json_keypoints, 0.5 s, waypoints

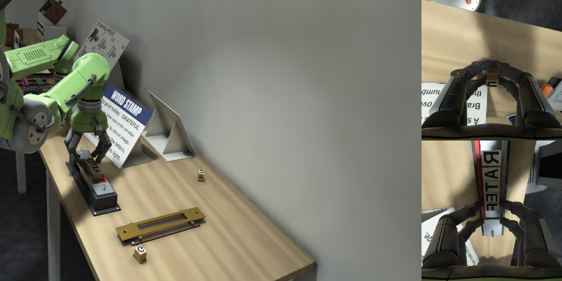R 359 14 67, 0 0 -100, -98 18 0, 31, tips 18 -24 147, 18 24 147, -18 23 146, -18 -23 147. L 419 298 41, 0 0 -100, 3 100 0, 0, tips 18 7 146, 18 -6 146, -18 -17 146, -18 20 146. Base. Camera -80 -794 600, 69 59 -43, 70 -69 18
{"right": {"points": [358.8, 13.9, 187.3, 384.0, 9.6, 67.3, 333.5, 19.0, 67.4], "thumb": [18.4, -23.6, 146.7], "index": [18.4, 23.8, 146.6], "middle": [-18.4, 23.2, 146.2], "ring": [-18.4, -23.3, 146.7]}, "left": {"points": [419.6, 297.6, 161.1, 419.4, 307.8, 41.1, 418.9, 287.8, 41.1], "thumb": [18.4, 6.7, 146.1], "index": [18.4, -6.5, 145.8], "middle": [-18.4, -17.3, 146.3], "ring": [-18.4, 19.7, 146.2]}, "base": [0.0, 0.0, 0.000]}

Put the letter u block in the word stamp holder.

{"right": {"points": [360.1, 12.8, 194.0, 387.2, 7.6, 73.9, 332.3, 18.5, 74.1], "thumb": [18.4, -27.6, 146.7], "index": [18.4, 27.8, 146.6], "middle": [-18.4, 28.2, 146.2], "ring": [-18.4, -28.4, 146.7]}, "left": {"points": [394.6, 185.0, 200.5, 401.7, 191.7, 80.5, 387.7, 177.4, 80.6], "thumb": [18.4, 4.5, 145.1], "index": [18.4, -2.2, 144.7], "middle": [-18.4, -13.4, 145.2], "ring": [-18.4, 16.0, 145.2]}, "base": [-0.2, -0.2, 0.000]}
